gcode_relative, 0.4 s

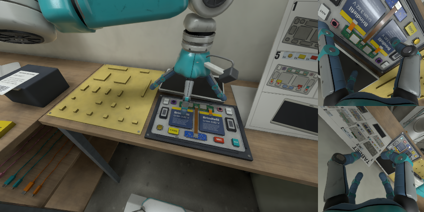R 442 -182 382, 10 -26 -96, 1 97 -26, 60, tips 0 -37 123, 36 0 123, 0 36 123, -36 0 123. L 420 2 40, -1 0 -100, -100 1 1, 103, tips 0 59 124, 95 0 110, 0 -58 124, -96 0 108. Base. Head 13 46. Camera 156 18 259, 68 16 -72, 22 -97 0

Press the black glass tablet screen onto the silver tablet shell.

T1 G91 G1 X0.0 Y0.0 Z0.0 A0.0 B0.0 C0.0 S59.7
T2 G91 G1 X17.0 Y-2.5 Z1.9 A-0.2 B-0.7 C-0.5 S123.4
T2 M100 (thumb) 0.0 2.5 -0.3
T2 M100 (middle) 0.0 -1.6 0.1
